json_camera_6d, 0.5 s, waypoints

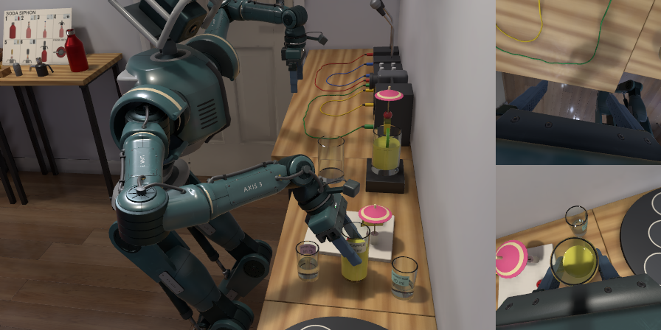R 218 169 997, 62 75 23, -28 48 -83, 56. L 160 -270 1604, 8 87 49, -23 49 -84, 110. Base. Camera 742, -8 -87 -49
{"right": {"position": [0.218, 0.169, 0.997], "rotation": [0.734, -0.447, -0.511, -0.283, 0.482, -0.829], "gripper": 0.056}, "left": {"position": [0.160, -0.270, 1.604], "rotation": [0.969, 0.045, -0.245, -0.235, 0.492, -0.838], "gripper": 0.110}, "base": [0.000, 0.000, 0.000]}

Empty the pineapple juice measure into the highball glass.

{"right": {"position": [0.184, 0.079, 1.061], "rotation": [0.841, -0.318, -0.438, -0.202, 0.567, -0.799], "gripper": 0.043}, "left": {"position": [0.160, -0.270, 1.604], "rotation": [0.968, 0.045, -0.245, -0.235, 0.492, -0.838], "gripper": 0.110}, "base": [0.000, 0.000, 0.000]}
